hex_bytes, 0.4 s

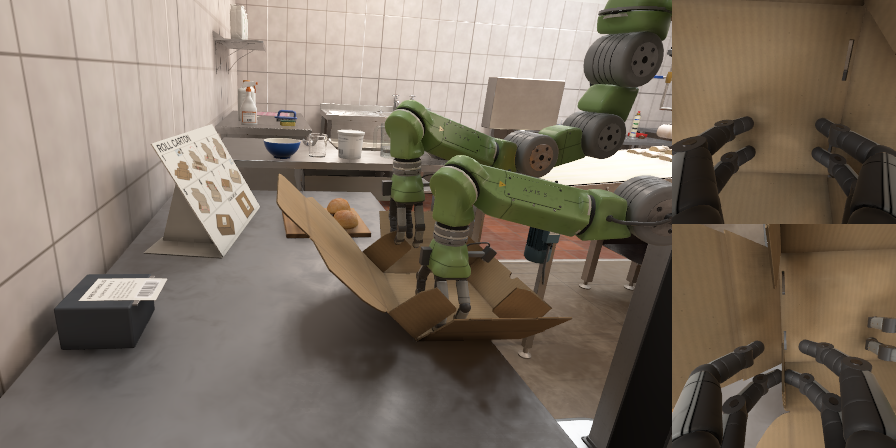R 172 334 895, 8 100 1, 11 0 -99, 38, tips 18 -29 147, 18 24 147, -18 6 144, -18 -8 145. L 213 410 702, -1 100 0, 13 1 -99, 66, tips 19 41 142, 18 -41 143, -18 -41 142, -18 41 143. Base. Camera 404, 2 33 95, 100 -5 0

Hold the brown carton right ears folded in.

9657FC8FE7FC77A7FEB468008008008008008008008008008008008008008008008008008006DC800800800800800800800800800800800800800800800
